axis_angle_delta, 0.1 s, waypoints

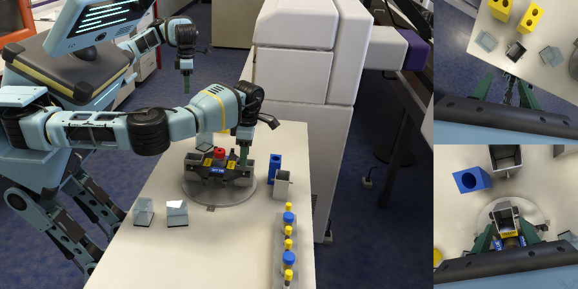R 615 -28 116, 1 1 -100, 1 -100 -1, 55. L 342 320 184, 0 0 -100, 25 -97 0, 55. Base. Camera 695 -970 727, -15 84 -52, 98 18 1

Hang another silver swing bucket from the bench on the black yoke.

right position: -2.0 -2.2 3.6; rotation: 0.14 0.88 -0.46 0.4
left position: 1.6 -0.3 -1.4; rotation: 0.00 -0.01 -1.00 4.6
base: 0.0 0.0 0.0
